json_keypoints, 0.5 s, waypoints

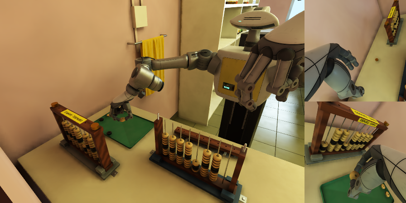R 707 -297 140, 1 0 -100, 76 -65 1, 11, tips 17 32 122, 18 69 123, 7 48 69, -11 46 62. L 702 210 434, 0 0 -100, -87 50 0, 54, tips 13 -16 134, 26 -86 135, 6 -86 135, -11 -44 71. Base. Camera 1015 250 577, -59 -64 -49, -71 70 -6
{"right": {"points": [705.9, -296.3, 259.7, 694.9, -286.8, 139.6, 718.2, -306.7, 139.8], "thumb": [16.6, 31.9, 121.8], "index": [18.2, 69.2, 123.2], "middle": [7.1, 48.3, 69.3], "ring": [-10.6, 46.1, 62.0]}, "left": {"points": [702.7, 209.7, 553.7, 670.3, 228.5, 433.9, 734.4, 191.7, 433.6], "thumb": [12.8, -15.6, 134.0], "index": [25.6, -85.7, 135.3], "middle": [6.5, -85.8, 135.3], "ring": [-11.2, -43.6, 71.3]}, "base": [0.0, 0.0, 0.000]}

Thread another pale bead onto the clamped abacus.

{"right": {"points": [685.0, -188.7, 329.9, 676.1, -184.4, 209.9, 693.8, -193.7, 209.9], "thumb": [16.5, 35.4, 120.6], "index": [18.9, 64.9, 121.9], "middle": [7.1, 48.4, 69.3], "ring": [-10.6, 46.3, 61.9]}, "left": {"points": [702.6, 209.8, 553.5, 670.2, 228.7, 433.6, 734.3, 191.8, 433.4], "thumb": [12.5, -14.9, 133.9], "index": [25.6, -85.5, 135.3], "middle": [6.8, -86.1, 135.3], "ring": [-11.0, -43.6, 71.6]}, "base": [-0.1, 0.1, 0.000]}
